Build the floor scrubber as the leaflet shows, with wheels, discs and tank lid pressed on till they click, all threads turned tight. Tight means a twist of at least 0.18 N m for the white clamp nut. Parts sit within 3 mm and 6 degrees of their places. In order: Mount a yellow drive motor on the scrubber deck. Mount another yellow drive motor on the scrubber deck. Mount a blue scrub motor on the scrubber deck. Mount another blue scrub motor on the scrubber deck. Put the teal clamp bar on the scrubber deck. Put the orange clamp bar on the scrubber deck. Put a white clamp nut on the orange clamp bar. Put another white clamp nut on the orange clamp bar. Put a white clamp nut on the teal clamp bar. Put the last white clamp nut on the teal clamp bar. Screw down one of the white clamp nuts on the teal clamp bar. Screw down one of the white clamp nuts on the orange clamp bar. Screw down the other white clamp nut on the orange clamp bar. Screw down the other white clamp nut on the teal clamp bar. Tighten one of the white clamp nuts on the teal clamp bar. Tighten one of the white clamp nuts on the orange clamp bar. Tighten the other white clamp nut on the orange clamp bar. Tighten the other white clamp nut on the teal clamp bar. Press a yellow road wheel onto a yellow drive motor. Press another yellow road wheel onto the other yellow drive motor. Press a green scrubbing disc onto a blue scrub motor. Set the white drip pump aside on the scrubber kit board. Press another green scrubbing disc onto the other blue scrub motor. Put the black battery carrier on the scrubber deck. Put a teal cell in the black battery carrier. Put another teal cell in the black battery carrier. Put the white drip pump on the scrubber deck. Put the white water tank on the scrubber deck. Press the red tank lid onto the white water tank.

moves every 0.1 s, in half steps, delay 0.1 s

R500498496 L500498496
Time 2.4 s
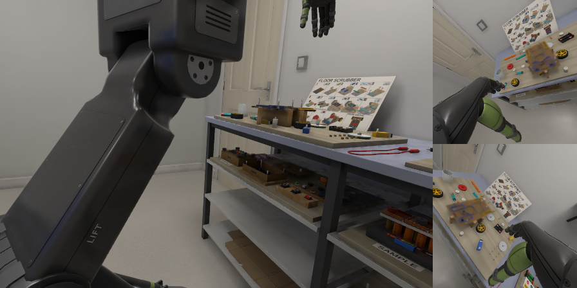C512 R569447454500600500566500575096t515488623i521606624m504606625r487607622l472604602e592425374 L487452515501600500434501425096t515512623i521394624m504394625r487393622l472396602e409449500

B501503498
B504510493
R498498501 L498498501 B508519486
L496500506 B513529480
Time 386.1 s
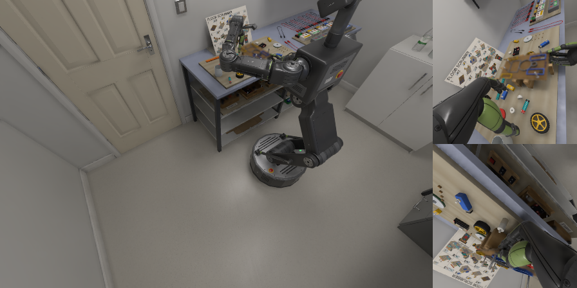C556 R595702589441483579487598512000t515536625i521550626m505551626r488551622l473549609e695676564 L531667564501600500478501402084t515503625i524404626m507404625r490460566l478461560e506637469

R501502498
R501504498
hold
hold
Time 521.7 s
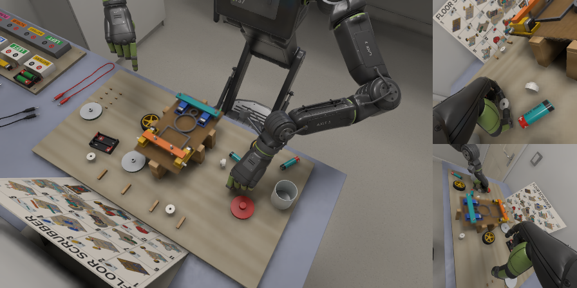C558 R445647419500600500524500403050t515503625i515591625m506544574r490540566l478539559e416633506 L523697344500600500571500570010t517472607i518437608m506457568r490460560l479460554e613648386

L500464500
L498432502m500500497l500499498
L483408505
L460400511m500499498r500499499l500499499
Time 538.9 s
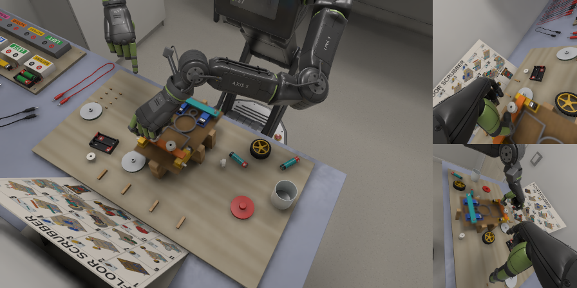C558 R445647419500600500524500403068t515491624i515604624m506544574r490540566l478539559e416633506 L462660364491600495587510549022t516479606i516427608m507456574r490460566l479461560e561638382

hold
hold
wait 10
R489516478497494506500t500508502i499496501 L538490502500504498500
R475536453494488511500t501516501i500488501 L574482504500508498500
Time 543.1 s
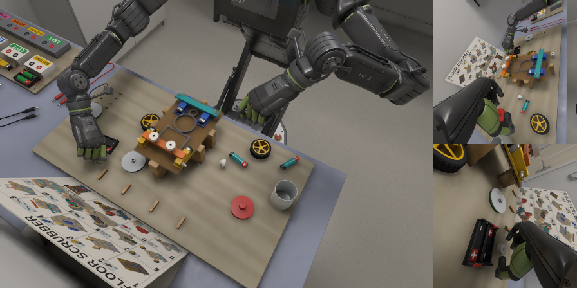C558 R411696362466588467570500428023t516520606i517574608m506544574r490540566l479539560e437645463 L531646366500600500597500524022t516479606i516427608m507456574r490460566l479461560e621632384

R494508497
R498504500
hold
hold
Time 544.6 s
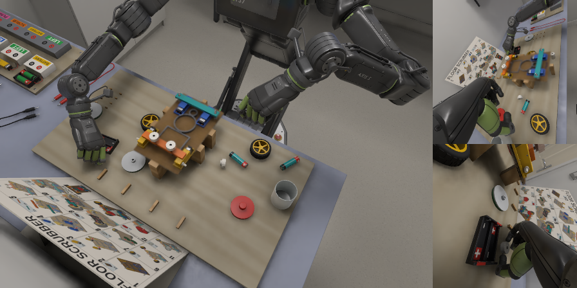C558 R411698362466588467570500428017t516524606i517569608m506544574r490540566l479539560e438645461 L531646366500600500597500524022t516479606i516427608m507456574r490460566l479461560e621632384

Ri501495500
Rt500502500i500495500
Rt500503500i500495500
Rt500499500i500499500
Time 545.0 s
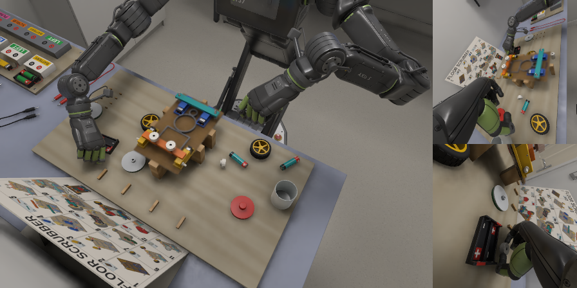C558 R411698362466588467570500428013t517526606i518564608m506544574r490540566l479539560e438645461 L531646366500600500597500524022t516479606i516427608m507456574r490460566l479461560e621632384

Rt500502499i500497498m500500499r500500499l500500499
Rt500505498i501495497m500500497r500500497l500500497
Rt500507497i501493496
Rm500500497r500500497l501500497
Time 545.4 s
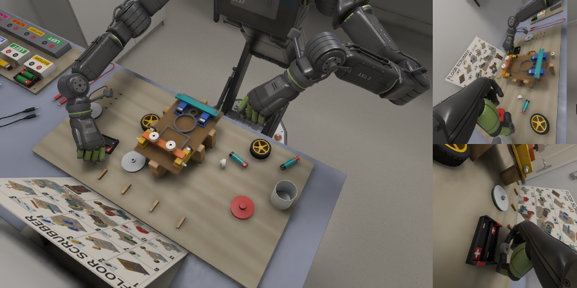C558 R411698362466588467570500428011t517528606i518564608m506544572r490540564l479540558e438645461 L531646366500600500597500524022t516479606i516427608m507456574r490460566l479461560e621632384

Rt500504499i501493498m500500497r500500497
Rt500503499i501494498m500500497r500500497l501500498
Rm500500497r500500497l500500498
R501492504m500500497r500500497l500500498
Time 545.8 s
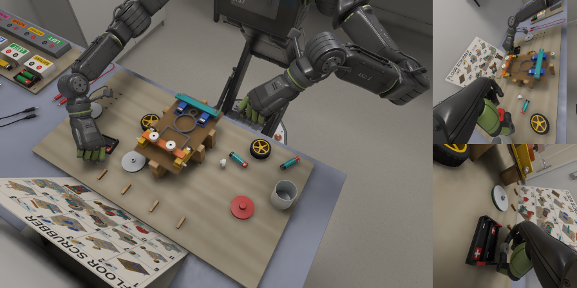C558 R411698362466588467570500428011t517528607i518564608m506544569r490540561l479540555e438645461 L531646366500600500597500524022t516479606i516427608m507456574r490460566l479461560e621632384

R505460505m500500497r500501498l500501498
R514426511500498500500
R538422527500496500500e460494546
R561440545500494500500m500501499r499501499l500501499e458504560
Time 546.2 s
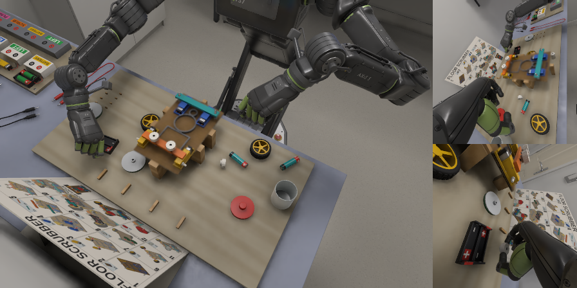C558 R413688363466588467570500429011t517528607i518564608m506544565r490541559l479541553e435644464 L531646366500600500597500524022t516479606i516427608m507456574r490460566l479461560e621632384

R580454558500490498500t500504498i501493497m500501498
R595460564500488498500t500505497i501492496r500501498l500501499 L500498502
R606468570502488498500t501506497i502491496l500500499
R609470573502486498500t500507496i502490495m500500499r500501499l500500499
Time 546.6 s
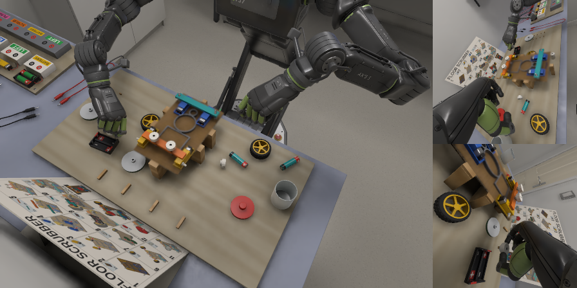C558 R431678375469588464575500434011t517528607i517564608m506545564r490542557l478542552e427646479 L531646366500600500597500524022t516479606i516427608m507456574r490460566l479461560e621632384

R611468573500486500500
R611468573500486500500r499501499
R609468573500486498500
R606468570502488498500
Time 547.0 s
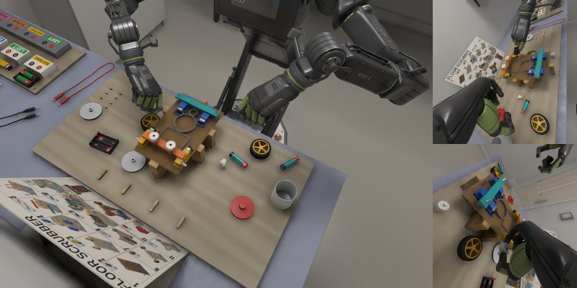C558 R455671391472588461581500442011t518528607i518564608m506545563r490543556l478542551e424648489 L531646366500600500597500524022t516479606i516427608m507456574r490460566l479461560e621632384

R599474565502488498500
R581486552500490498500
R557496538500494498500
R525498518t500506497i502491496
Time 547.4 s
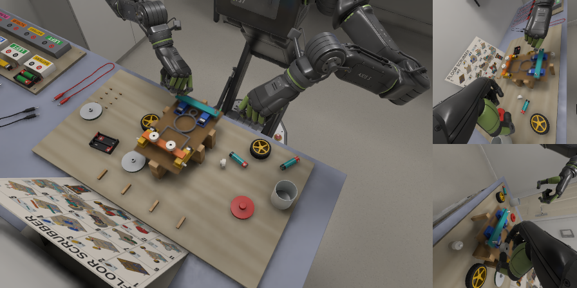C558 R475667403476588460585500448011t518528607i518564608m506545563r489543556l478542551e423648491 L531646366500600500597500524022t516479606i516427608m507456574r490460566l479461560e621632384

R507498505500498500500t500503498i501493497
Rt500502498i501494497
Rm500500501r500500501
hold
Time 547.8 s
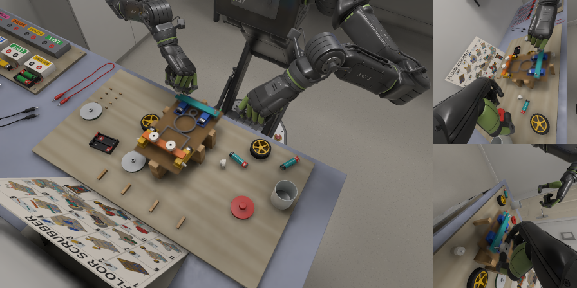C558 R476667404476588460586500449011t518528606i518564608m506545563r489543556l478542551e424649491 L531646366500600500597500524022t516479606i516427608m507456574r490460566l479461560e621632384

Rt499502499l501500501
R498496500
hold
hold
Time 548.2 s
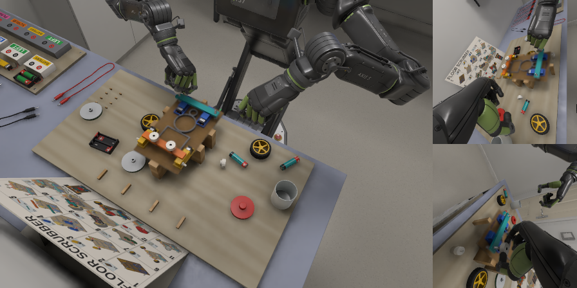C558 R476667404476588460586500449011t517528607i518564608m506545564r490543557l478542552e424649491 L531646366500600500597500524022t516479606i516427608m507456574r490460566l479461560e621632384

hold
R501500504
R501504506498500500500
R501508506
R499510506
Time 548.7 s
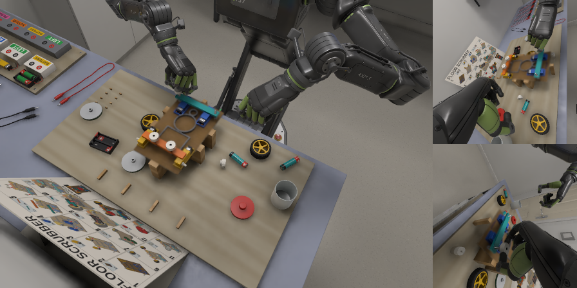C558 R476668404476588459586499449011t517528607i518564608m506545564r490543557l478542552e424649491 L531646366500600500597500524022t516479606i516427608m507456574r490460566l479461560e621632384

R499510504
R500510502
R500508502
hold
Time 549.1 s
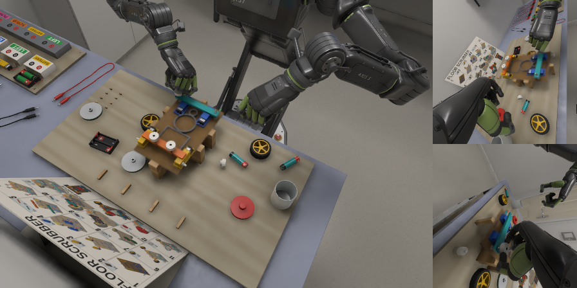C558 R476670405476588459586499449011t517528607i518564608m506545564r490543557l478542552e424650492 L531646366500600500597500524022t516479606i516427608m507456574r490460566l479461560e621632384

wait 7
Rt500501499i501497499
R500496502t500501500i500499500
Rt500498500i500502500
R502494502t499495501i499504500
R505482509t499491501i499509499m500499502r500499502l500499501
R508470515t499494500m500499505
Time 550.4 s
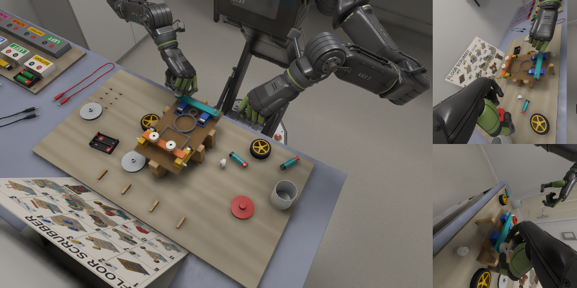C558 R476670405476588459586499449015t517526607i518566609m506545564r490543557l478542552e424650493 L531646366500600500597500524022t516479606i516427608m507456574r490460566l479461560e621632384

R509468518i499504499m500499507r501497504l501498503
R508472515t500500499m500500506r501497504l501497503
R505482509m500500505l501499505
Rr500500502l500500504
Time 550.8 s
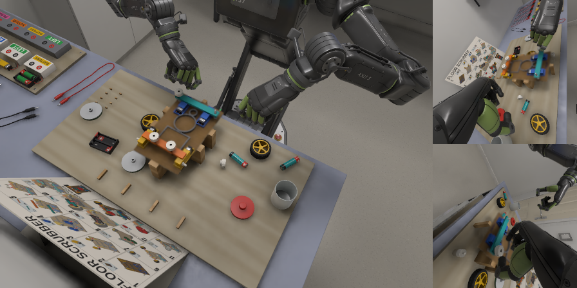C558 R478664408476588459586499449023t517520607i516573608m506543571r490539561l479539555e423648492 L531646366500600500597500524022t516479606i516427608m507456574r490460566l479461560e621632384

Rm500500502r500500502
hold
R497496504500502500500r500500502l500500501 L500500502500502500500
R480488509505514495500 L496508501495514503500
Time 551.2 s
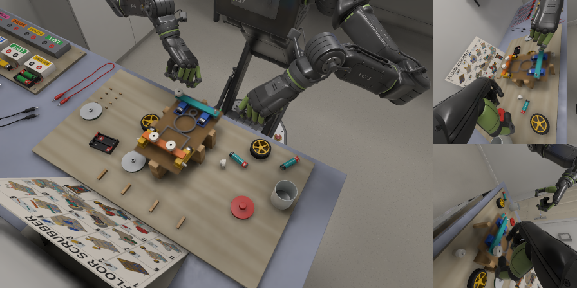C558 R478663408476588459586499449023t517520607i516573607m506543574r491539564l479539559e423648492 L531646366500600500597500524022t516479606i516427608m507456574r490460566l479461560e621632384

R459476513511528486500r499501501 L490520500493530507500
R438466520516540478500 L486534498488546510500
R425460524518546475500r500501501 L483544495486556512500
R419458525520550475500 L481548495486562514500
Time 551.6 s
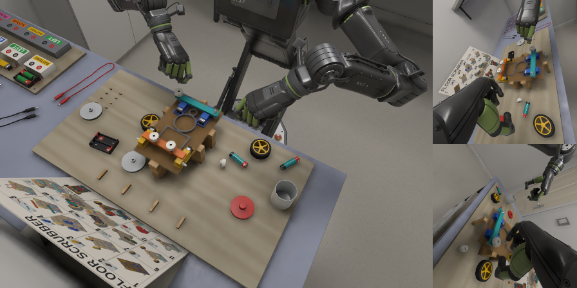C558 R470659411478593470575496434023t517520607i516573607m506543574r490540565l478539560e421645496 L529651365495600495600505504022t516479606i516427608m507456574r490460566l479461560e621635384

R419456525520552475500 L481548495484564513500
R421458523520550475500 L481548495484564513500
R427462522518546477500 L481548495484564513500
R444472519513536482500 L481548493484564513500
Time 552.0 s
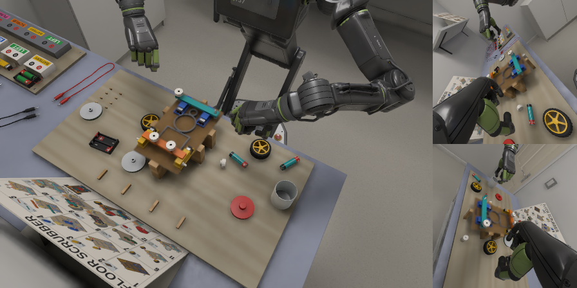C558 R453651416490599491544496410023t517520607i516573607m506543574r490540566l478539560e417638503 L524662364482598489590512457022t516479606i516427608m507456574r490460566l479461560e617642385

R461480514510526488500 L483548493484564513500
R480488509 L483548493483564515500
R495494503502504498500 L481548491484564513500
L481548491484562513500
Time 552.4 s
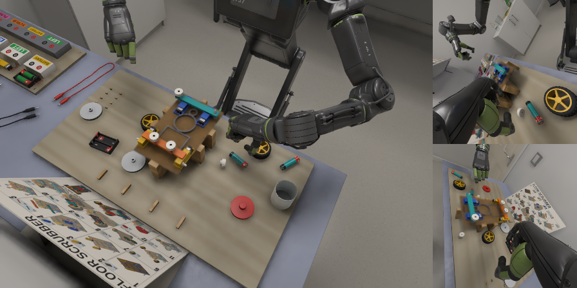C558 R444647420500600500525500403023t517520607i516573607m506543574r490540566l478539560e416635506 L519672362466594491558513420022t516479606i516427608m507456574r490460566l479461560e607648384

L481546491484560513500
L483544491484556512500
L485542491486554512500
L487542494488546510500
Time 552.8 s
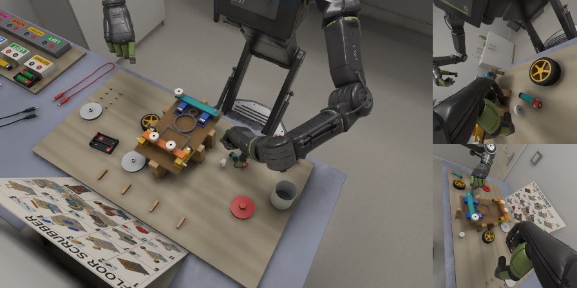C558 R444647420500600500524500403023t517520607i516573607m506543574r490540566l478539560e416635506 L514683360455589498516506402022t516479606i516427608m507456574r490460566l479461560e593650382

L490538496491534507500
L494524499493520503500
L500506500
hold
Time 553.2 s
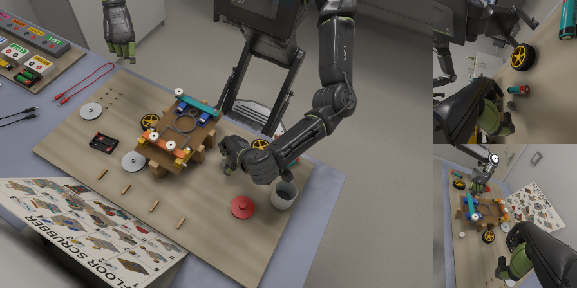C558 R444647420500600500525500403023t517520607i516573607m506543574r490540566l478539560e416635506 L512691359451587505490500401022t516479606i516427608m507456574r490460566l479461560e583650382

hold
hold
hold
L502498500
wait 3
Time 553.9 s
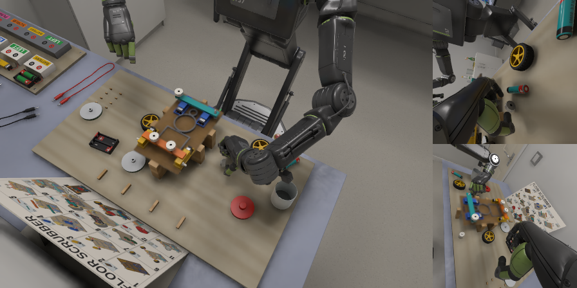C558 R444647420500600500525500403023t517520607i516573607m506543574r490540566l478539560e416635506 L512691359451587505490500401022t516479606i516427608m507456574r490460566l479461560e583649382

L497482495503484496500
L492464488508468491500e507484493
L488446484511452484500
L487436482513444480500
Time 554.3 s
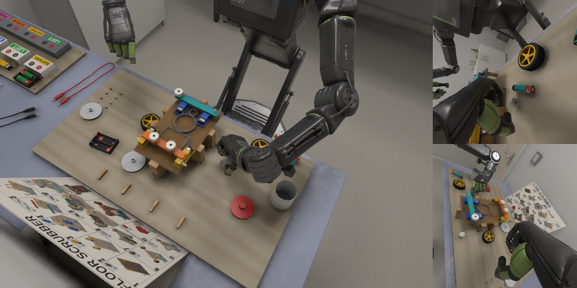C558 R444647420500600500525500403023t517520607i516573607m506543574r490540566l478539560e416635506 L511686357455589501506504400022t516479606i516427608m507456574r490460566l479461560e584648381

L483432481513440480500
L481432479513438480500
L483434479513438480500
L484434477513438480500
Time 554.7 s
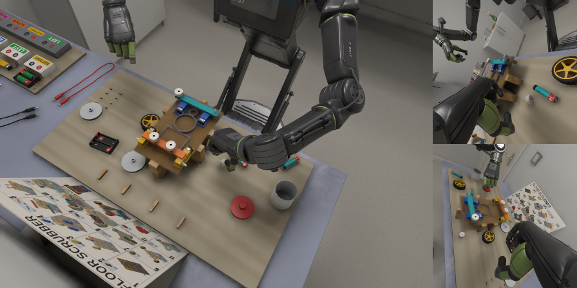C558 R444647420500600500525500403023t517520607i516573607m506543574r490540566l478539560e416635506 L507672352471595493550509414022t516479606i516427608m507456574r490460566l479461560e585643379

L482432477516436478500
L481434479516438478500
L483436479513442480500e486452489
L485440479511446482500
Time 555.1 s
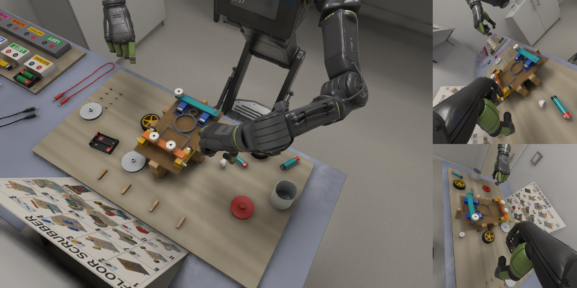C558 R444647420500600500525500403023t517520607i516573607m506543574r490540566l478539560e416635506 L504658347490599495584506446022t516479606i516427608m507456574r490460566l479461560e583636377

L490454484508458487500
L493470491506470491500
L497484495
L500494500502496498500
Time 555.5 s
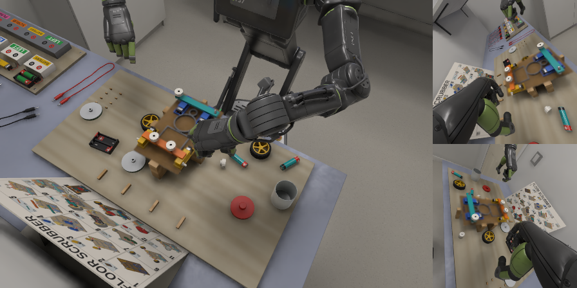C558 R444647420500600500525500403023t517520607i516573607m506543574r490540566l478539560e416635506 L502650344500600499596500472022t516479606i516427608m507456574r490460566l479461560e581628376

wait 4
L504498503
hold
L504498503
hold
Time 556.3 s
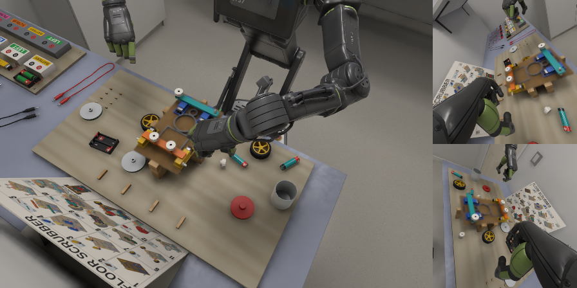C558 R444647420500600500525500403023t517520607i516573607m506543574r490540566l478539560e416635506 L502650344500600500596500473022t516479606i516427608m507456574r490460566l479461560e580627376

hold
L529498487
L558498469
L585498453
L596498447
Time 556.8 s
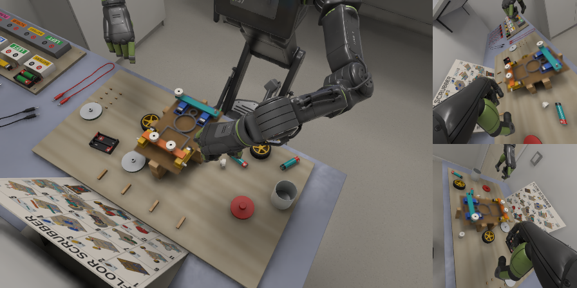C558 R444647420500600500525500403023t517520607i516573607m506543574r490540566l478539560e416635506 L507650340500600500596500473022t516479606i516427608m507456574r490460566l479461560e583627375

L598498445
L592496448
L572496459
L551498472
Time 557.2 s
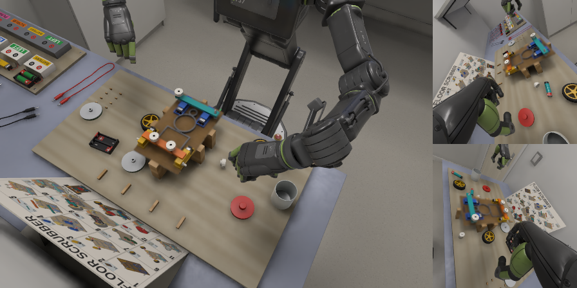C558 R444647420500600500525500403023t517520607i516573607m506543574r490540566l478539560e416635506 L527650328500600500596500473022t516479606i516427608m507456574r490460566l479461560e591625375

L528498489
hold
hold
hold
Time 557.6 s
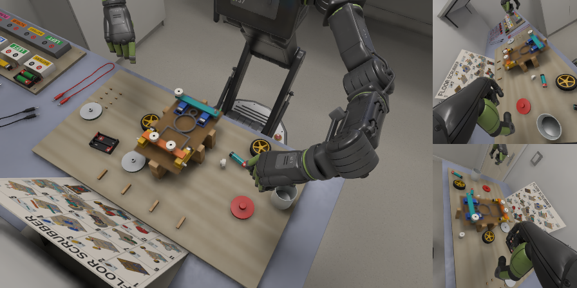C558 R444647420500600500525500403023t517520607i516573607m506543574r490540566l478539560e416635506 L534650324500600500596500473022t516479606i516427608m507456574r490460566l479461560e592624375

L500498502
hold
L496506510497508504500
L490520525494522509500e510516502
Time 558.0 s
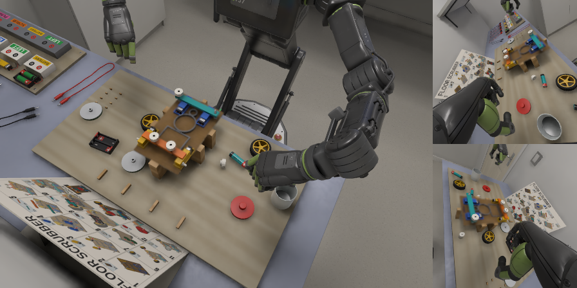C558 R444647420500600500525500403023t517520607i516573607m506543574r490540566l478539560e416635506 L534650324500600500596500472022t516479606i516427608m507456574r490460566l479461560e592624375

L482538537489538514500
L476550549487550518500
L472556556487558520500
L470556558487560520500
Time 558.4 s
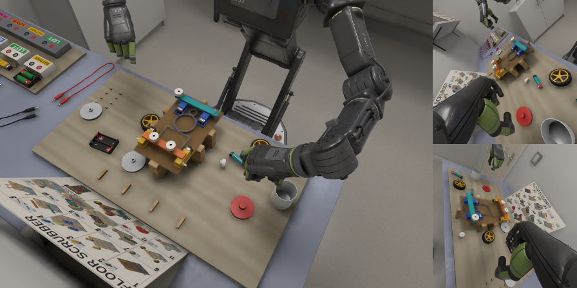C558 R444647420500600500525500403023t517520607i516573607m506543574r490540566l478539560e416635506 L529659332488599493583506444022t516479606i516427608m507456574r490460566l479461560e595630376

L470558556487560520500
L470558556486560522500
L471558554486560522500
L471556554487558520500
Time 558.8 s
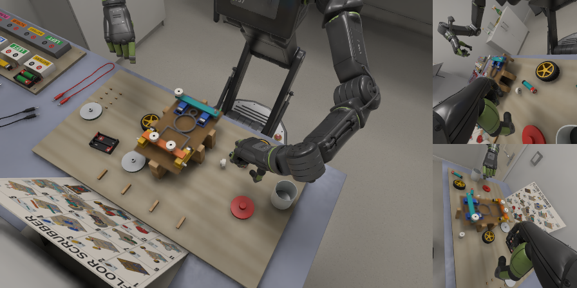C558 R444647420500600500525500403023t517520607i516573607m506543574r490540566l478539560e416635506 L522672344469595493549509413022t516479606i516427608m507456574r490460566l479461560e593640378

L473556552487558520500
L474556548487556520500e474522508
L477554543489548516500
L482550536490538512500
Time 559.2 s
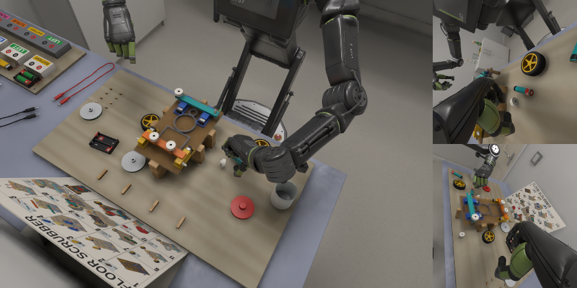C558 R444647420500600500525500403023t517520607i516573607m506543574r490540566l478539560e416635506 L515684355454589500507503400022t516479606i516427608m507456574r490460566l479461560e589646381

L488536522492526509500
L496516510
hold
hold
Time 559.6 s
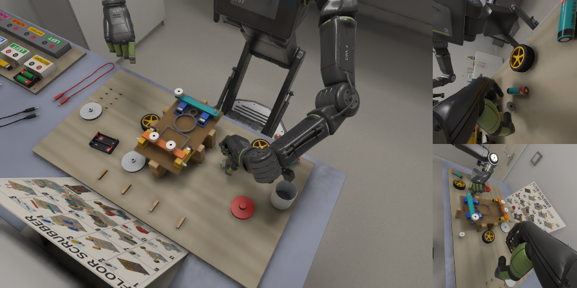C558 R444647420500600500525500403023t517520607i516573607m506543574r490540566l478539560e416635506 L513691359450587504491499400022t516479606i516427608m507456574r490460566l479461560e585650382

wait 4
L500498500
hold
hold
hold
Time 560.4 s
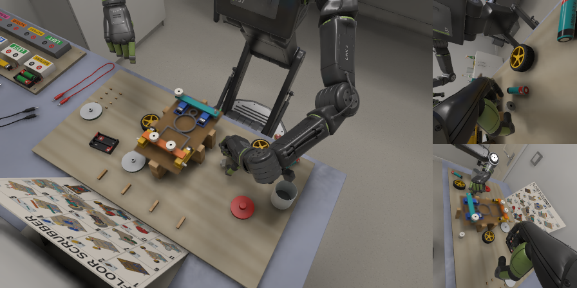C558 R444647420500600500525500403023t517520607i516573607m506543574r490540566l478539560e416635506 L512691358450587504492499400022t516479606i516427608m507456574r490460566l479461560e585649382

L498506502
L496512499
L494516499500498500500
L494514499
L493514503
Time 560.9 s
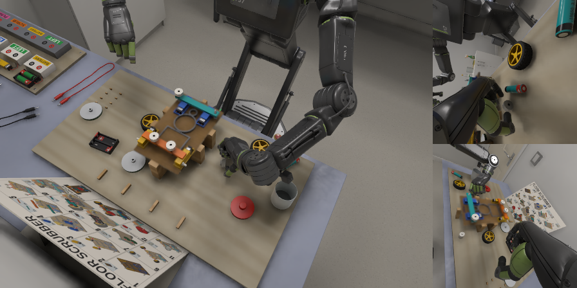C558 R444647420500600500525500403023t517520607i516573607m506543574r490540566l478539560e416635506 L511693358450587503492499400022t516479606i516427608m507456574r490460566l479461560e584650382

L493510503
L498506502
hold
hold
